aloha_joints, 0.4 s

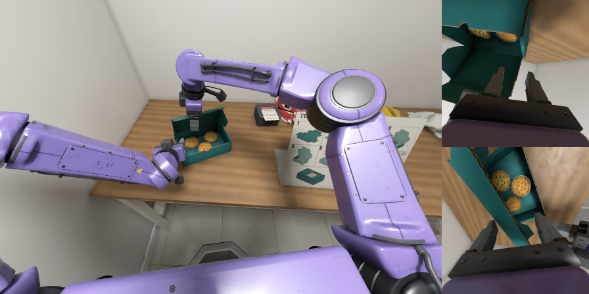R joints 120 6 69 69 -36 -88 -6, 572 42 213, 20 12 -97, -98 2 -19, 80. L joints 144 21 34 136 -123 -71 156, 511 124 149, 87 1 -49, -4 100 -5, 46. Torso joints 713. Base. Camera 124 -10 583, 62 -7 -78, -11 -99 0
[2.515, 0.373, 0.598, 2.378, -2.142, -1.233, 2.729, 0.49, 2.094, 0.099, 1.197, 1.210, -0.627, -1.531, -0.111, 0.85, 0.713, 0.000, 0.000, 0.000]

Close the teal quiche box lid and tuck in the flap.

[2.778, 0.412, 0.396, 2.302, -1.893, -0.549, 1.804, 0.52, 2.079, 0.100, 1.195, 1.199, -0.623, -1.530, -0.121, 0.85, 0.713, 0.000, 0.000, 0.000]
